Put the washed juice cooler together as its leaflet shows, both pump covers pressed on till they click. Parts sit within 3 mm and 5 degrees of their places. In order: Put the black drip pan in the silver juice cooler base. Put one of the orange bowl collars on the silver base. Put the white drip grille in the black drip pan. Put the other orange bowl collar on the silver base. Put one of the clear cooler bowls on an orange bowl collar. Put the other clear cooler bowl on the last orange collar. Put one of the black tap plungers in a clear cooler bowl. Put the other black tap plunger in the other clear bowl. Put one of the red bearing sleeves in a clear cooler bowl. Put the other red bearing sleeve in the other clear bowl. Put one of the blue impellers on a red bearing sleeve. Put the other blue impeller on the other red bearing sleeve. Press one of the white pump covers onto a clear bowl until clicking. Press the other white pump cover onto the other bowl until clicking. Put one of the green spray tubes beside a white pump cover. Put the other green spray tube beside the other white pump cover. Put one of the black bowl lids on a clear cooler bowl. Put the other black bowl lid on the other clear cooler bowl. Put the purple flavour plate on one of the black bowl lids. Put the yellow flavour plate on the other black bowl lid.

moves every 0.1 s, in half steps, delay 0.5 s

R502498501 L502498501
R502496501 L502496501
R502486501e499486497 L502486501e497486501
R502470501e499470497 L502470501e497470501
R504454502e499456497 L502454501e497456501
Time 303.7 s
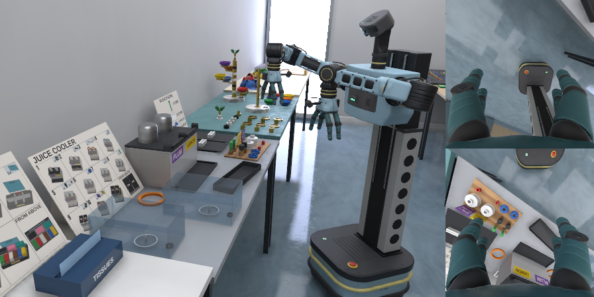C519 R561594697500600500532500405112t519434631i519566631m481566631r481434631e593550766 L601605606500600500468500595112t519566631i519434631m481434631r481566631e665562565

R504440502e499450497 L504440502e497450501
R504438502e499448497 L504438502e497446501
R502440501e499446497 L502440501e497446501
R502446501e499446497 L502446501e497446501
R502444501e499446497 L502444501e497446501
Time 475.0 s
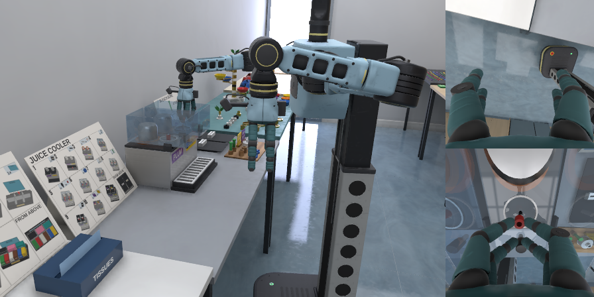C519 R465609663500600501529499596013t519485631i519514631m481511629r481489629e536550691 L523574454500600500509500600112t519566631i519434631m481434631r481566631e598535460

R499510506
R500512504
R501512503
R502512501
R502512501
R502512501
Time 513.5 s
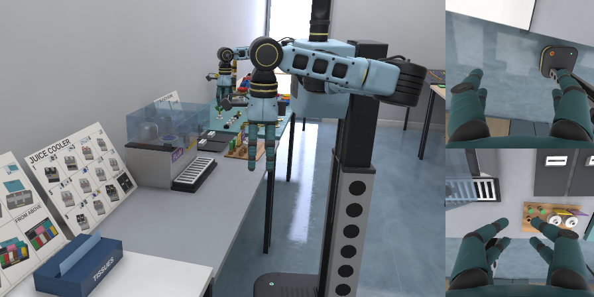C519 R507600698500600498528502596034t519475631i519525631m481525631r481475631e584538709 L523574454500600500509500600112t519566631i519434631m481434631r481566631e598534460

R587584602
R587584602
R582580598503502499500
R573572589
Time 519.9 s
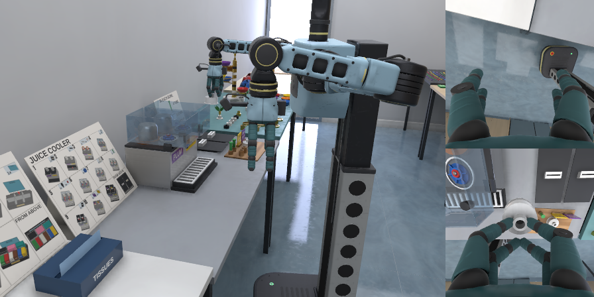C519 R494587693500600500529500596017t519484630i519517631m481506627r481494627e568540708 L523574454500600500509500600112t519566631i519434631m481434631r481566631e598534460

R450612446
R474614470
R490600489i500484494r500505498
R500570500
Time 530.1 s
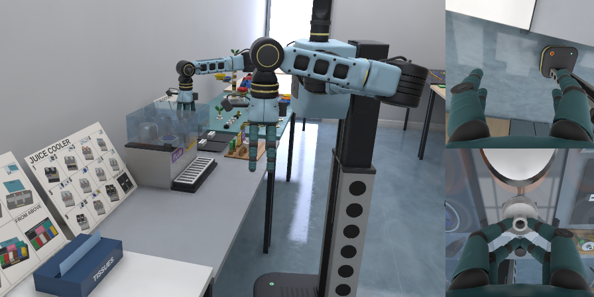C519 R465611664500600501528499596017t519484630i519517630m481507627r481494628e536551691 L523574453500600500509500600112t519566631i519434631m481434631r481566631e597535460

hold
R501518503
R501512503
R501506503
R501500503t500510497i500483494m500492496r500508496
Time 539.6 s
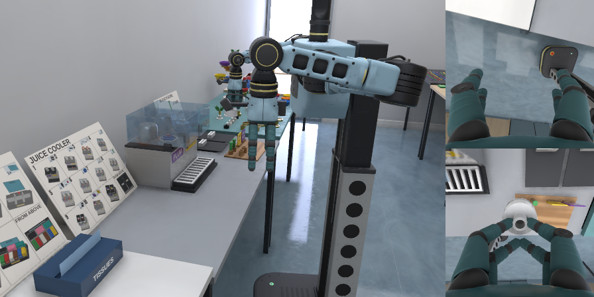C519 R517603701500600501528499596017t519484630i519517630m481506626r481494626e594534708 L523574454500600500509500600112t519566631i519434631m481434631r481566631e597534460

R400462378
R397480375
R397494375
R397498375
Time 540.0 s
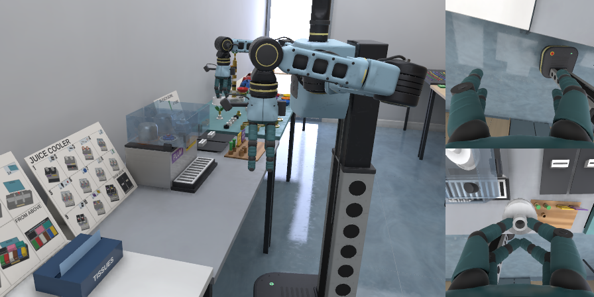C519 R503585684500600501529499596017t519484630i519517630m481506626r481494626e577539709 L523574454500600500509500600112t519566631i519434631m481434631r481566631e598534460

R397500375
R398502373
R403518378
R409538387
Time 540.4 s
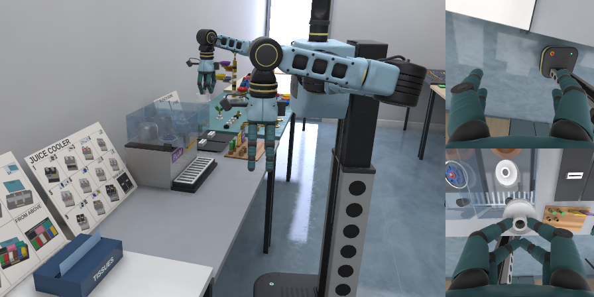C519 R485579663501600500529499596017t519484630i519517630m481506626r481494626e552542702 L523574454500600500509500600112t519566631i519434631m481434631r481566631e598534460

R429578412
R451612440
R475620469
R490604489
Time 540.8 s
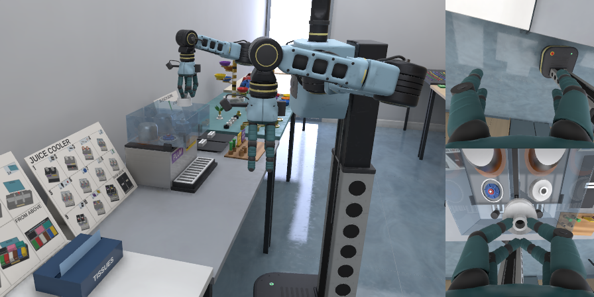C519 R466579642502600500529499596017t519484630i519517630m481506626r481494626e530543686 L523574454500600500509500600112t519566631i519434631m481434631r481566631e598534460

R499574497
R502548501
R502524501
R502510501
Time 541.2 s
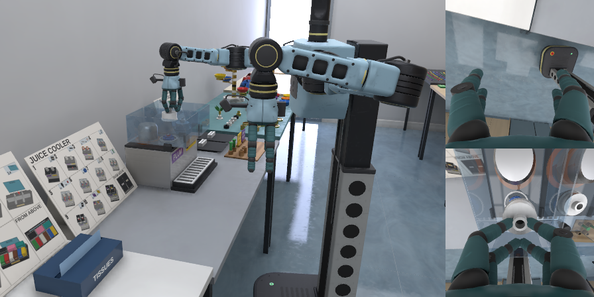C519 R454593627502600501529499596017t519484630i519517630m481506626r481494626e518545668 L523574453500600500509500600112t519566631i519434631m481434631r481566631e598534460

hold
hold
hold
hold
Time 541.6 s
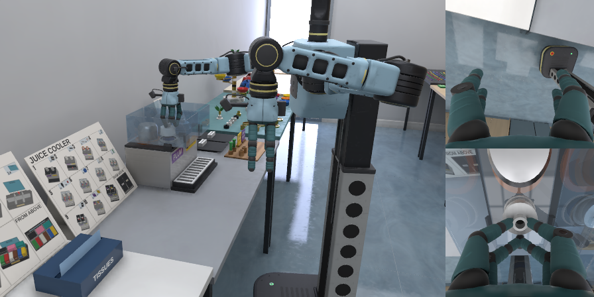C519 R453606626501600500528499596016t519485630i519517630m481506626r481494626e518551666 L523574454500600500509500600112t519566631i519434631m481434631r481566631e598535460

hold
R505500504
hold
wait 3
R502500501t500513496i500477490
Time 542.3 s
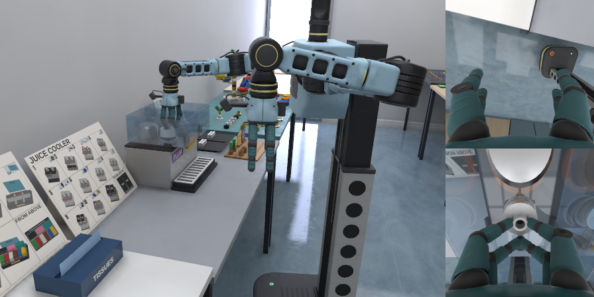C519 R453607626500600500528500596016t519485630i519517630m481506626r481494626e519552666 L523574454500600500509500600112t519566631i519434631m481434631r481566631e598534460

R504504500503500499500
R505508498
R504512500i500479491m500491496r500509496
R502512501t500513495i500480492m500493497r500507497
R502512501t500512496i500482493m500494498r500506498
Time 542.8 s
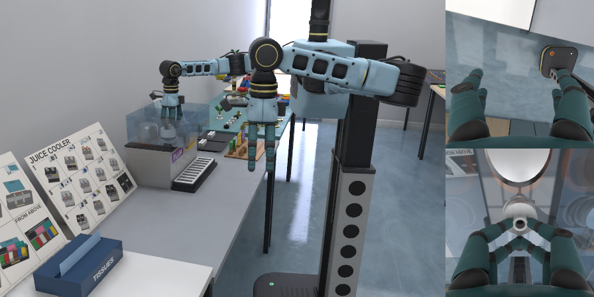C519 R453607626500600500528500596016t519485630i519517630m481506626r481494626e519552667 L523574454500600500509500600112t519566631i519434631m481434631r481566631e598534460

R502512501t500511496i500483493m500495498r500505498
R504512502t500510496i500483493m500496498r500504498
R504512502t500508497i500485494m500497499r500503499
R504512502i500486494m500498499r500502499
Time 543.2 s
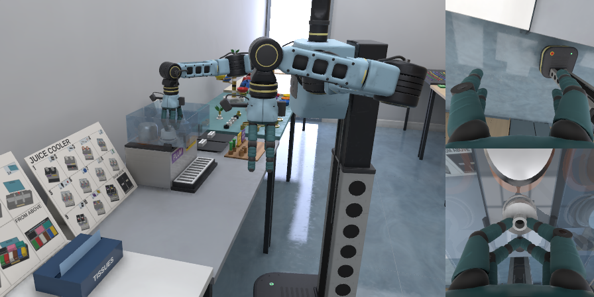C519 R454609626501600502528498596016t519484631i519516630m481506627r481494627e519552666 L523574454500600500509500600112t519566631i519434631m481434631r481566631e598534460

R504516502i500486495
R501520503
R503524503t500509497i501483494m500496498r500504498
R503528503t500510496m500494497r500506497
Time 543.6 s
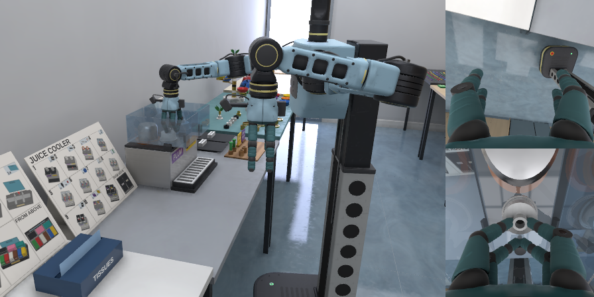C519 R454611626501600502528498596016t519485630i519517631m481506627r481494627e519553666 L523574454500600500509500600112t519566631i519434631m481434631r481566631e598534460

R503528503t500511496i500481493m500493497r500507497
R503528503t500512496i500480492m500492496r500508496
Rt500513495i500478491m500491495r500509495
Ri500477491m500490495r500510495
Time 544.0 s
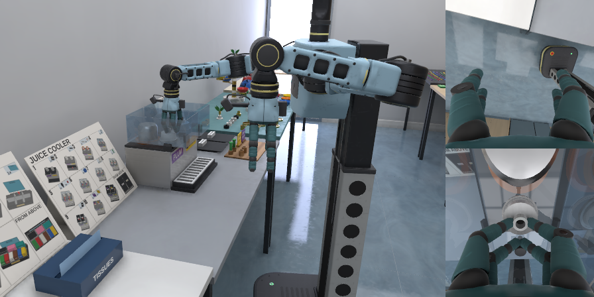C519 R454611626499600502529499596017t519485630i519517630m481507627r481493627e519554666 L523574453500600500509500600112t519566631i519434631m481434631r481566631e598534460

hold
hold
R503518503
R503510503
R503504503
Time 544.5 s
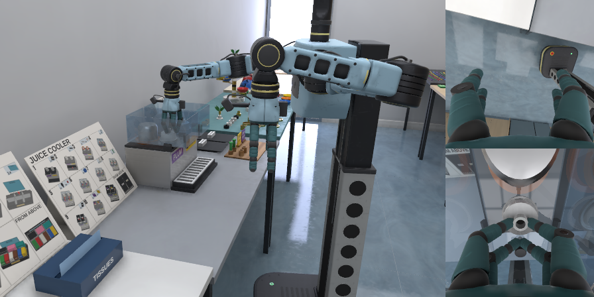C519 R454611626498600502529499596016t519485629i519517630m481506627r481494627e519554665 L523574453500600500509500600112t519566631i519434631m481434631r481566631e598534460

R503500503t500510497i500483494m500493497r500507497
R504498502t500503499i500494498m500498499r500502499
Rt500499500i500501500m500501500r500499500
Rt500497500i500504500m500503500r500497500
Rt500496500i500505500m500504500r500496500
hold
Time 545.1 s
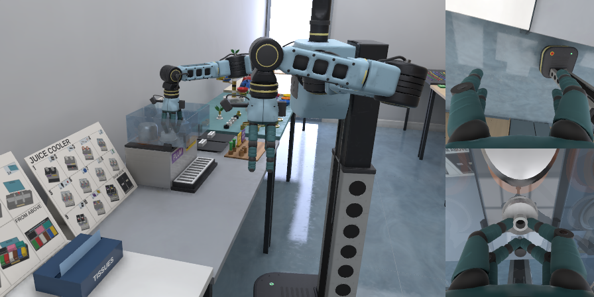C519 R454611626500600502528498596016t519485629i519517630m481506627r481494627e519554666 L523574454500600500509500600112t519566631i519434631m481434631r481566631e598535460

Ri500500499
Rt500499500i500498500
Ri500499500m500506501r500494501
R501498503
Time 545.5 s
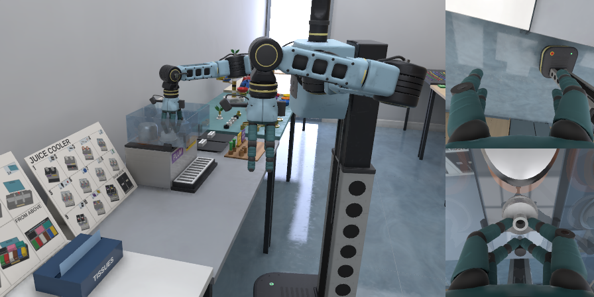C519 R454611626500600502528498596020t519483630i519519630m481508627r481493627e519554666 L523574454500600500509500600112t519566631i519434631m481434631r481566631e598535460

R501496503r500495501
Rm500503501r500497501
Rt500498501i500501501m500504502r500495502
Ri500502501m500505502r500495502
Rt500498501m500505502r500495502
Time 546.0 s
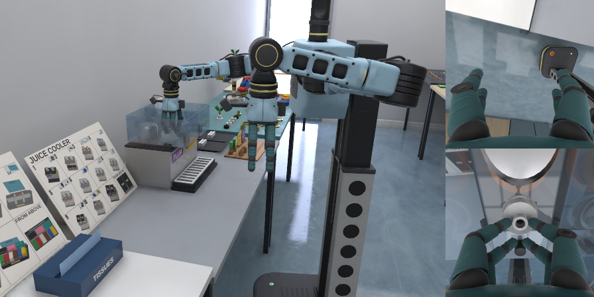C519 R454611626501600501528498596025t519480630i519521630m481513628r481487628e519554666 L523574454500600500509500600112t519566631i519434631m481434631r481566631e598535460

Rm500504501r500496501
R502496501m500503501
R504480502t500499500
R504458502
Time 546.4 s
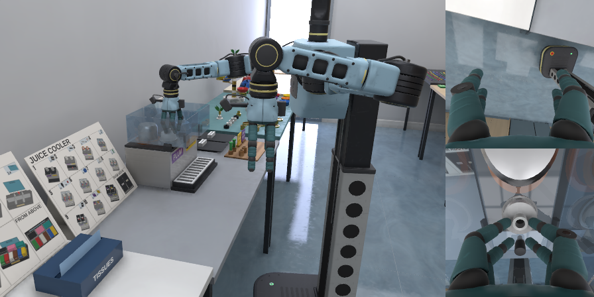C519 R454611626501600501528498596027t519479630i519522631m481518629r481482629e519553666 L523574454500600500509500600112t519566631i519434631m481434631r481566631e598534460

R507422508500502500500
R516394518500506500500
R538390546500518500500
R564406576498530499500
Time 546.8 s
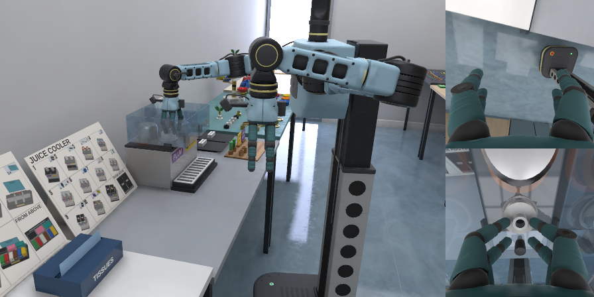C519 R454610626501600501528498596029t519478631i519523631m481522631r481478631e519553666 L523574454500600500509500600112t519566631i519434631m481434631r481566631e598534460

R586440604499540497500
R598470621499546497500
R604490628499548497500
R606498629499550497500
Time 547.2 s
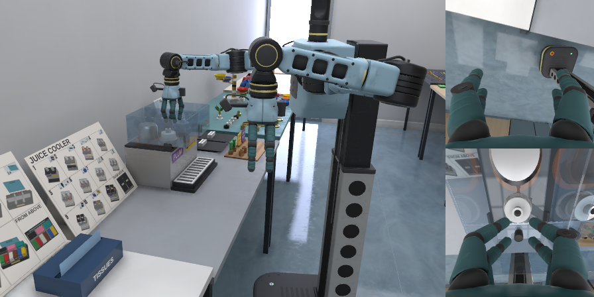C519 R455597627500600501531499595030t519477631i519523631m481523631r481477631e519549668 L523574453500600500509500600112t519566631i519434631m481434631r481566631e598534460

R608500628501550498500
R608504628502550496500
R607510627499550497500
R604522623499550497500
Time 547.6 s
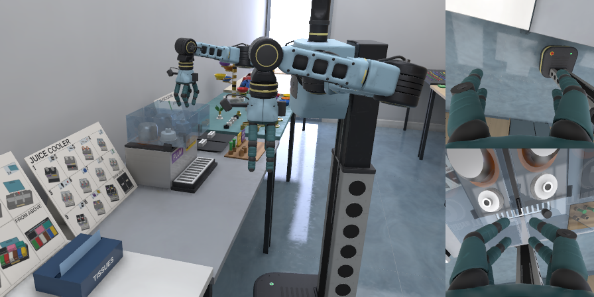C519 R469587645500600501552500585030t519477631i519523631m481523631r481477631e529545685 L523574454500600500509500600112t519566631i519434631m481434631r481566631e598535460

R593558609499544497500
R579594592501536498500
R564622576501530498500
R556636564501526498500
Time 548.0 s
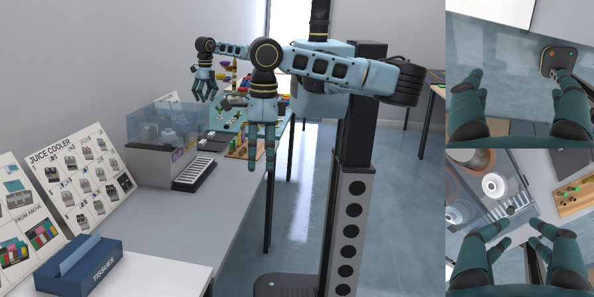C519 R487587667499600501575500566030t519477631i519523631m481523631r481477631e550545702 L523574454500600500509500600112t519566631i519434631m481434631r481566631e598535460

R552642559501524498500
R549642556500522500500
R548636553502520501500
R543626549501518503500
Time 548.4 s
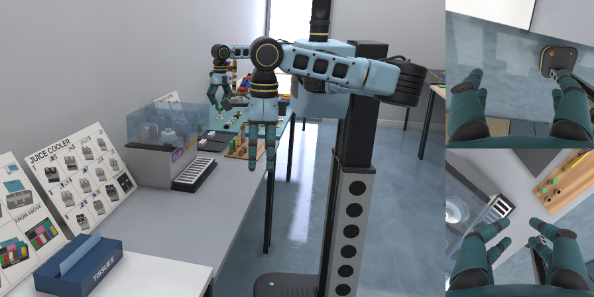C519 R502598685500600500589500545030t519477631i519523631m481523631r481477631e573542709 L523574454500600500509500600112t519566631i519434631m481434631r481566631e598534460

R535602538501514503500
R525572527501510503500
R514540513
R506516505
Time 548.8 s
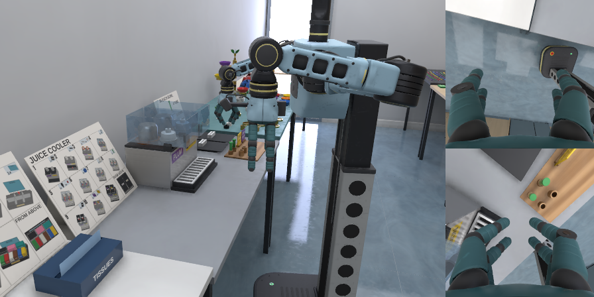C519 R511623695501600499595499532030t519477631i519523631m481523631r481477631e580541709 L523574454500600500509500600112t519566631i519434631m481434631r481566631e597534460

hold
hold
hold
hold
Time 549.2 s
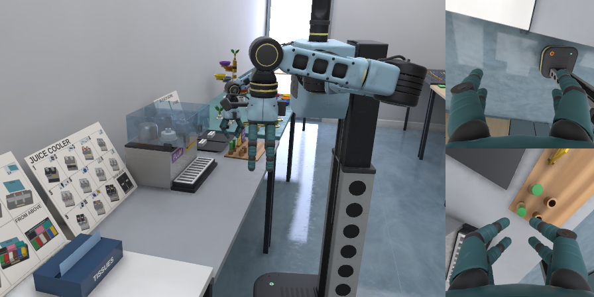C519 R516640702500600500597500524030t519477631i519523631m481523631r481477631e580543709 L523574454500600500509500600112t519566631i519434631m481434631r481566631e598534460

hold
hold
R501500498
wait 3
R501512503
R503526503500502500500
R503544503
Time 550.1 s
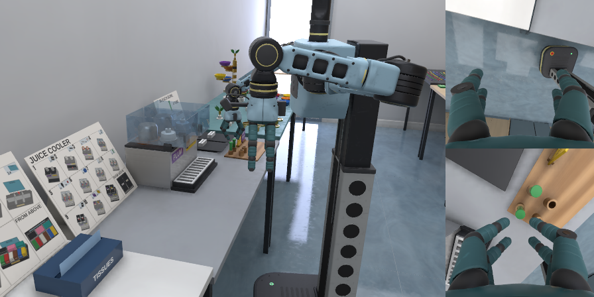C519 R516641702500600500597500524030t519477631i519523631m481523631r481477631e580544709 L523574454500600500509500600112t519566631i519434631m481434631r481566631e598534460

R502554501
R502554501
R502544501
R502526501
R502512501
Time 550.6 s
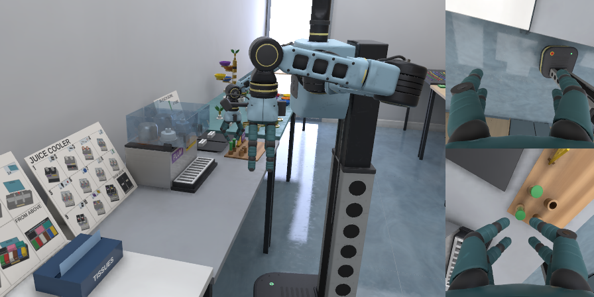C519 R516643702500600500597500523030t519477631i519523631m481523631r481477631e579545709 L523574454500600500509500600112t519566631i519434631m481434631r481566631e598534460

hold
Rt500504500i500495500m500495500r500504500
hold
Rt500504500i500495500m500495500r500504500
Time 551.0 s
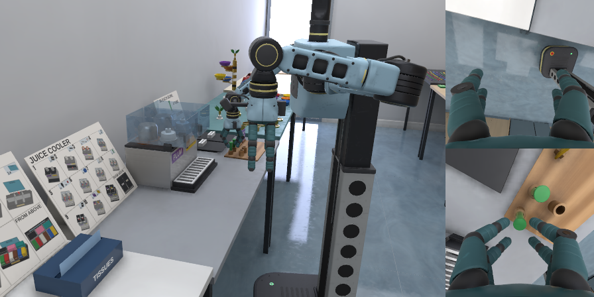C519 R516652702500600500597500523030t519477631i519523631m481523631r481477631e576549708 L523574454500600500509500600112t519566631i519434631m481434631r481566631e598534460

Rt500504500i500495500m500495500r500504500
Rt500504500i500495500m500495500r500504500
Rt500504500i500495500m500495500r500504500
Rt500504500i500495500m500495500r500504500
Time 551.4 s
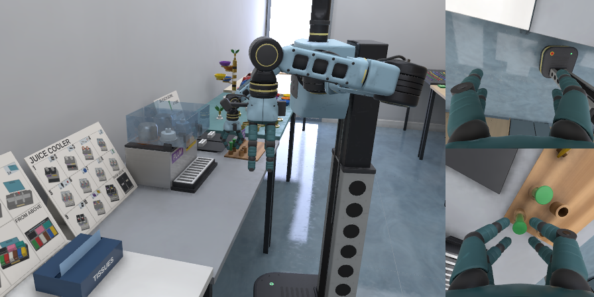C519 R517654702500600500597500523028t519478631i519522631m481522631r481478631e575550708 L523574454500600500509500600112t519566631i519434631m481434631r481566631e598534460

Rt500504500i500496500m500496500r500504500
Rt500499500i500500499r500504500
Rt500502499i500495498m500497499r500502499
Rt500508497i500486494m500489495r500509496
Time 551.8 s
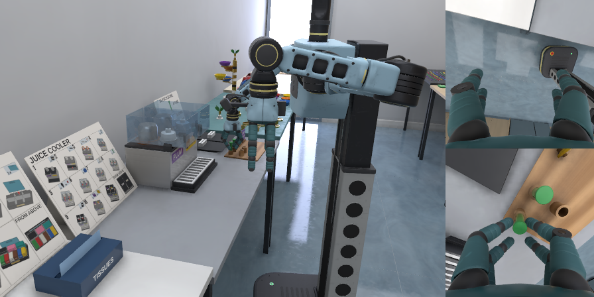C519 R517654702500600500597500523018t519483631i519516631m481516631r481482631e575550708 L523574454500600500509500600112t519566631i519434631m481434631r481566631e598534460

Rt500514495i500479491m500482491r500517492
Rt500515493i500478489m500482490r500518491
Rt500515493i500478489
hold
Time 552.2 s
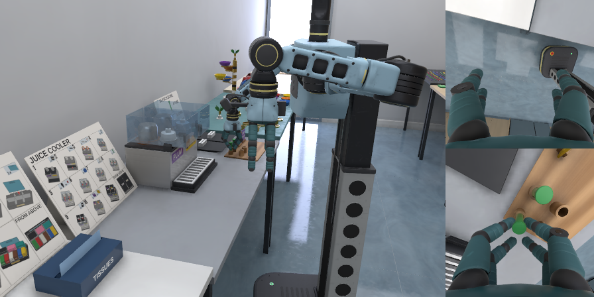C519 R517654702500600500597500523012t519486631i519513632m481511631r481488631e575550708 L523574454500600500509500600112t519566631i519434631m481434631r481566631e598534460

hold
R503480499
R501458498
R497420497500498500500
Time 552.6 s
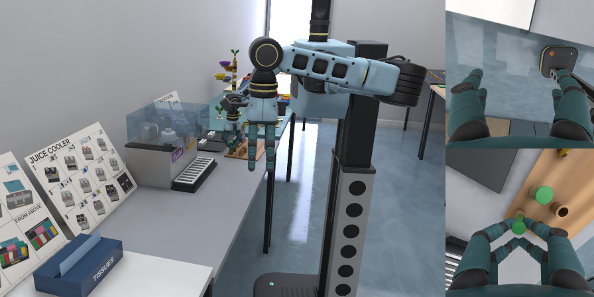C519 R517654702500600500597500523008t519487631i519511631m481504628r481493628e575550708 L523574454500600500509500600112t519566631i519434631m481434631r481566631e598534460

R492388490500496500500
R478366472501488498500
R464358455499482497500
R454356443499478497500
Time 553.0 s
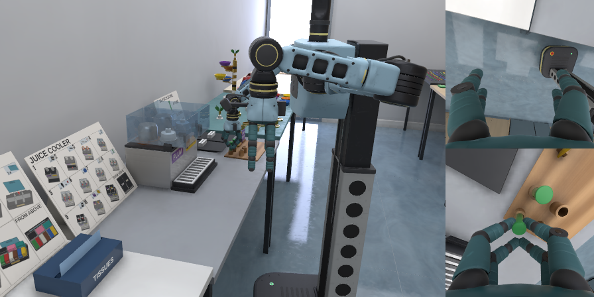C519 R517653702500600500597500523008t519487630i519511631m481504628r481493628e575549708 L523574454500600500509500600112t519566631i519434631m481434631r481566631e598534460

R451356440498476499500
R449358439498474499500
R450358437498474499500
R448356436498474499500e436504495 Le499500502
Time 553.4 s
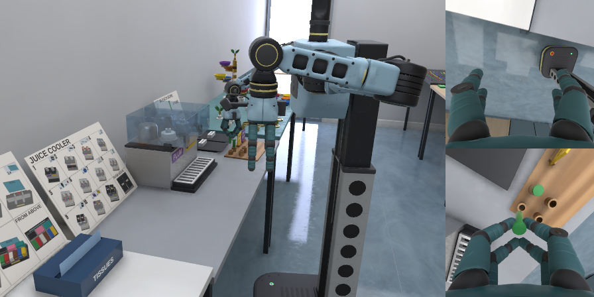C519 R515639701500600500597500524008t519488630i519511631m481504628r481493628e581543709 L523574454500600500509500600112t519566631i519434631m481434631r481566631e597534460

R446358435500474500500e420498492
R440370426501470498500e403502481
R430392414501466498500e384504470
R417428398499460497500e367506454
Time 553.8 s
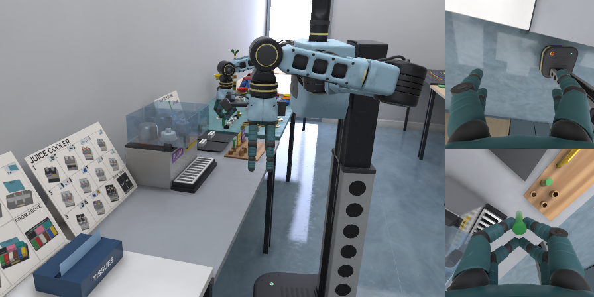C519 R506611690500600500592500538008t519488630i519512631m481504628r481493628e579541709 L523574454500600500509500600112t519566631i519434631m481434631r481566631e597534460

R406462384498454499500e361504438
R400486374500450500500
R397496371499450502500
R397504371499450502500
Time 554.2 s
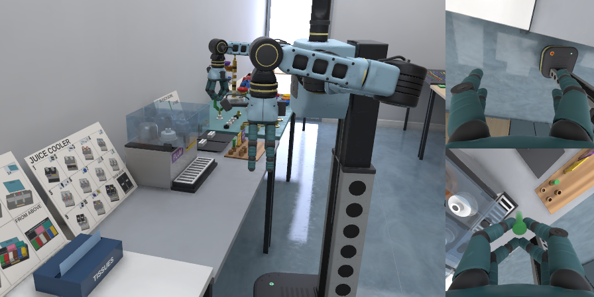C519 R497587679500600500585500553008t519488630i519512631m481504628r481493628e567541708 L523574454500600500509500600112t519566631i519434631m481434631r481566631e597535460

R400518374499450502500
R407544382499452502500
R416568395500458504500
R436578420500468504500
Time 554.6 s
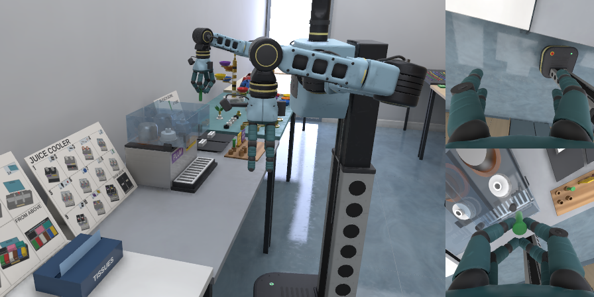C519 R483578663501600500572499570008t519488630i519512631m481504628r481493628e544543698 L523574454500600500509500600112t519566631i519434631m481434631r481566631e598535460

R455576444500476504500
R477558469498486504500
R491540487
R499522497
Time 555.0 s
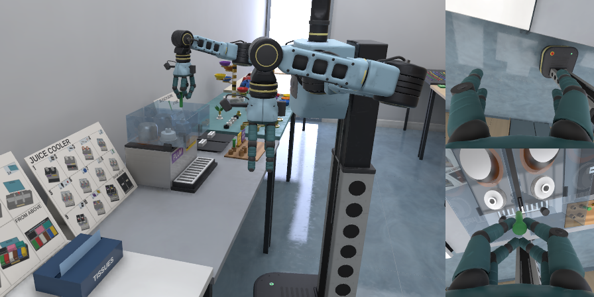C519 R463581639502600500545499590008t519488630i519512631m481504628r481493628e525543679 L523574454500600500509500600112t519566631i519434631m481434631r481566631e598535460

hold
hold
R502500501499500502500
hold
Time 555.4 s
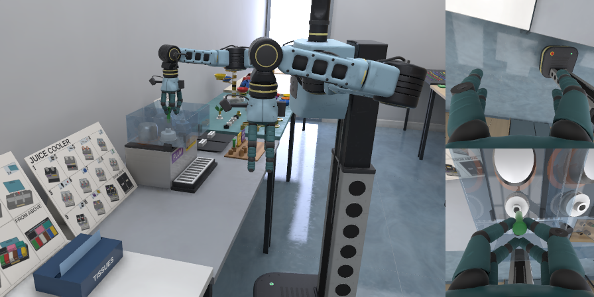C519 R454593627502600501530499595008t519488630i519512631m481504628r481493628e518546667 L523574453500600500509500600112t519566631i519434631m481434631r481566631e598535460

hold
hold
hold
R503500503t500513495i500477488
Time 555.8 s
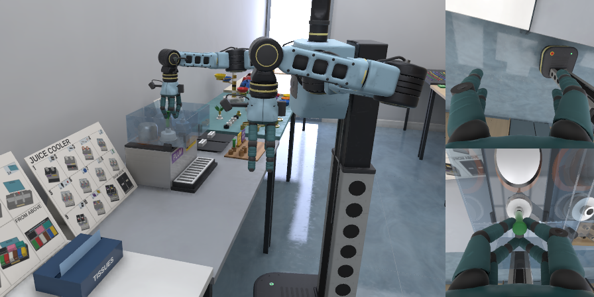C519 R453596626501600500529500596008t519488630i519512631m481504628r481493628e518547667 L523574454500600500509500600112t519566631i519434631m481434631r481566631e598535460

R505498504
hold
R503498503
hold
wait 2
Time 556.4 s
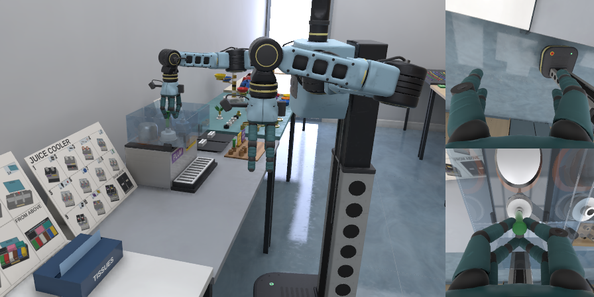C519 R453596626500600500529500596008t519488630i519512631m481504628r481493628e518548667 L523574454500600500509500600112t519566631i519434631m481434631r481566631e598535460

R502502501501500498500
R503506499503500497500
R503508497
R503510497
R504512502
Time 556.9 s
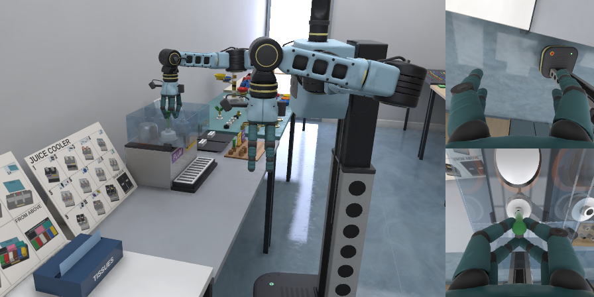C519 R453596627500600500529500596008t519487630i519511631m481504628r481493628e518548667 L523574454500600500509500600112t519566631i519434631m481434631r481566631e598535460

R503512503
R503512503
R502512501
R502512501
